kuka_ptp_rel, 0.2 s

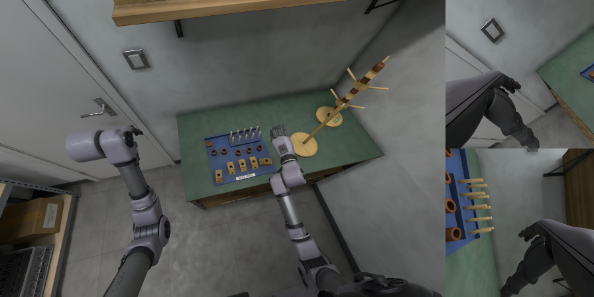R joints -10 9 107 -28 -21 -9, 521 -368 177, 63 -55 -55, 78 45 43, 96, tips 15 -12 123, 26 105 124, 5 106 125, -16 106 122, -40 102 103. L joints 30 -1 110 -1 -103 -1, 564 265 287, 0 0 -100, -100 0 0, 96, tips 15 12 123, 26 -105 124, 5 -106 125, -16 -106 122, -40 -102 103. Torso joints 576. Base. Camera 221 -13 818, 43 -9 -90, -21 -98 0

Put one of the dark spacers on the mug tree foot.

R: PTP_REL {A1 -0.34, A2 -2.99, A3 1.10, A4 5.54, A5 -4.28, A6 3.62}
